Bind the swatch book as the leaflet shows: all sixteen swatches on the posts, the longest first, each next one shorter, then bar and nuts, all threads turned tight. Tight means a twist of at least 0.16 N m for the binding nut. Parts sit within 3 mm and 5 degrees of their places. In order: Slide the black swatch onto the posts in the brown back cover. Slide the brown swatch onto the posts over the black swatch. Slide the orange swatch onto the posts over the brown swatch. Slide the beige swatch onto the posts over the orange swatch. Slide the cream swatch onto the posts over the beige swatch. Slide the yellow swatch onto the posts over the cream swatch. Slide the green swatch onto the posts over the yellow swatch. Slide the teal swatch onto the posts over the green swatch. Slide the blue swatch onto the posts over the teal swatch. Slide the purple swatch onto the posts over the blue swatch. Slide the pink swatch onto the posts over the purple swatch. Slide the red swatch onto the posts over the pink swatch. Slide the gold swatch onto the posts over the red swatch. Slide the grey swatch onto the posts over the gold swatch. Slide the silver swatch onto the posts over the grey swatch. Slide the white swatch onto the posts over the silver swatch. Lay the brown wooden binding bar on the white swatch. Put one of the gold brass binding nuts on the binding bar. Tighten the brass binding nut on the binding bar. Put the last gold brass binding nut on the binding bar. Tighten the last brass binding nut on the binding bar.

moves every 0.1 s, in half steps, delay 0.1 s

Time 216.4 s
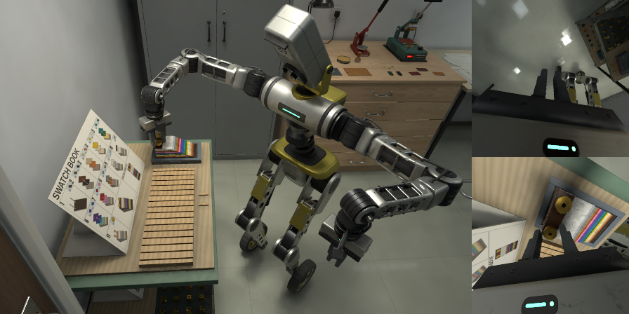C540 R432703509500600500569500573035e460644576 L572685370500600500429500570014e637642400

R500498500500380500500
R500500500500380500500
R500500500500380500500
R500500500500384500500e500494497
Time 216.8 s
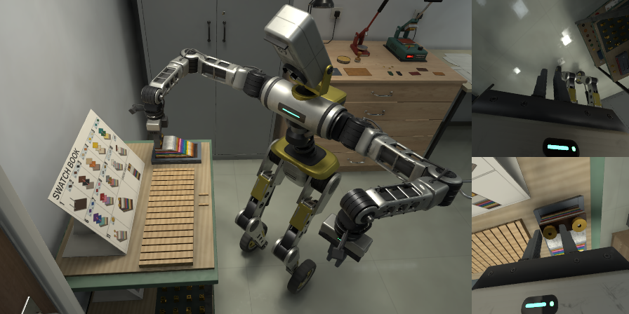C540 R432703509500600500486500599035e459644576 L572685370500600500429500570014e637642400

R500500500500398500500
R498498499500418500500
R500500500502452501500
R500500500500482500500
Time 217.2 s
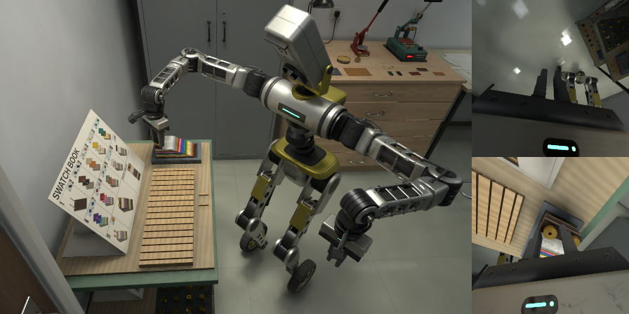C540 R432703509500600500426500568035e459644575 L572685370500600500429500570014e637642400

hold
hold
R500500500500534500482
R500500500500570500500
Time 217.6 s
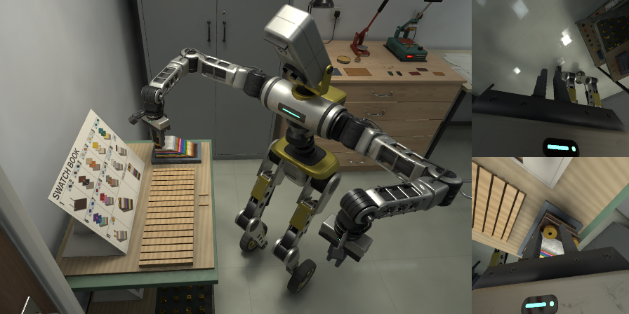C540 R432703509500600500426500567035e459644575 L572685370500600500429500570014e637642400

R500500500500596500500
R500500500500612500500
R500500500500618500500e500494497
R500500500500620500500
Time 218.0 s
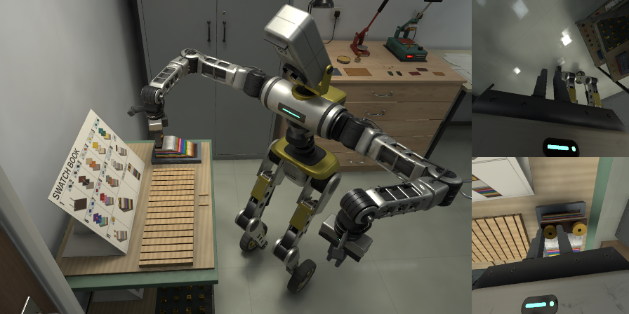C540 R432703509500600500491500600025e459645575 L572685370500600500429500570014e637642400

R500500500500620500490
R499500502500620500500
R499500502500620500500
R499500502500620500500e502492501
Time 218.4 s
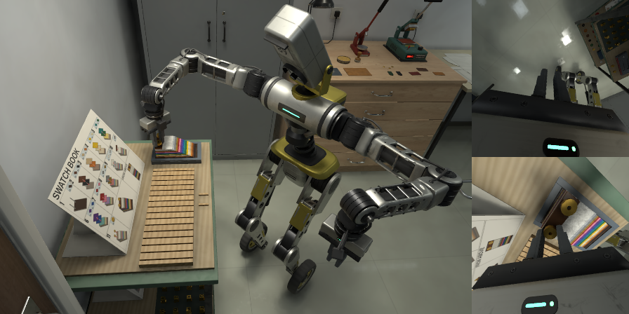C540 R432703509500600500572500570025e460644576 L572685370500600500429500570014e637642400

R500500500500620500500
R500500500500620500500
R500500500500620500500
R499500502500620500500
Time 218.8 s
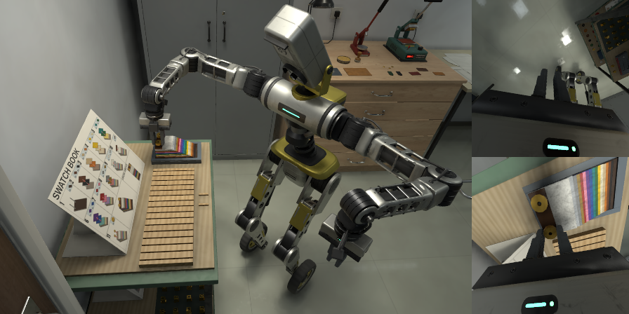C540 R432703509500600499599500488025e460643576 L572685370500600500429500570014e637642400

R499500502500620500500
R499500502500620500500e500494497
R500502500500620500500
R500502500500618500500
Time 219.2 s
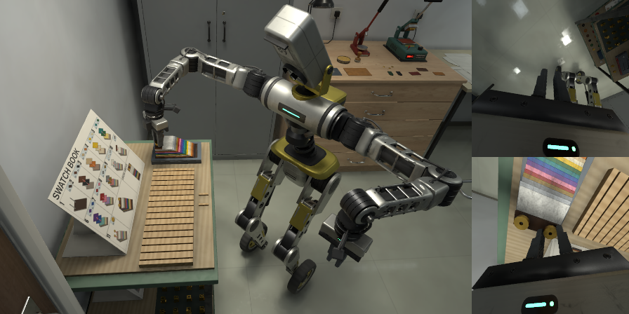C540 R432703509500600500553500415025e460643576 L572685370500600500429500570014e637642400

R500502500500618500500
R500502500500620500500
R500502500500620500500e500494497
R500502500500620500500
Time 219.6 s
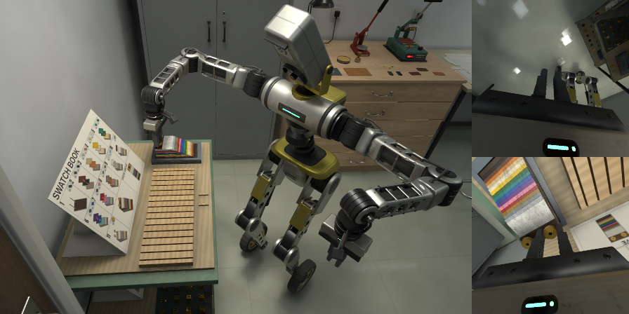C540 R432703509500600500467500406025e459644575 L572685370500600500429500570014e637642400

R500502500500620500500
R500502500500618500500
R500502500500604500500
R500502500500582500500
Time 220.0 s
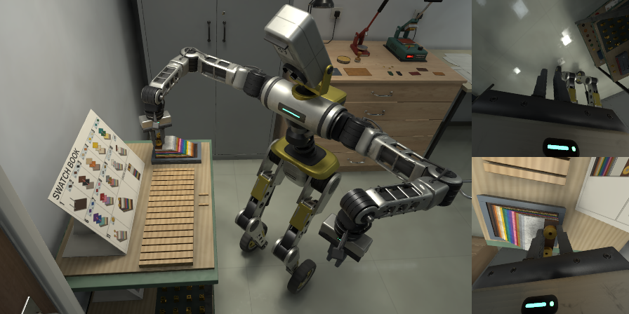C540 R432703509500600500407500464025e459643575 L572685370500600500429500570014e637642400

R500500500500548500500e502492501
R500500500500512500510
R500500500500470500500
R500500500500436500500
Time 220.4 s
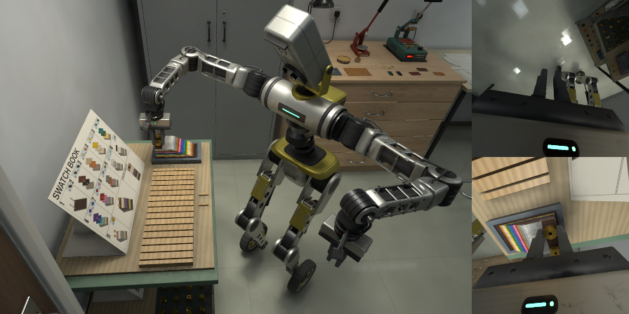C540 R432703509500600501401500489035e460642575 L572685370500600500429500570014e637642400

R500500500500406500500
R500500500500388500500
R500500500500382500500
R500500500500382500500e500500500
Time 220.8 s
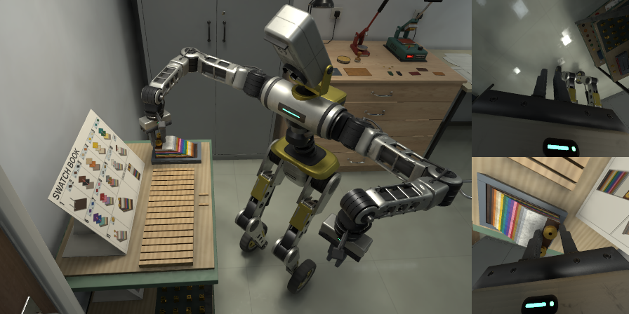C540 R432703509500600500432500426035e459643575 L572685370500600500429500570014e637642400

R500500500500380500500
R500500500500380500500
R500502500500380500500e500500500
R500500500500380500500
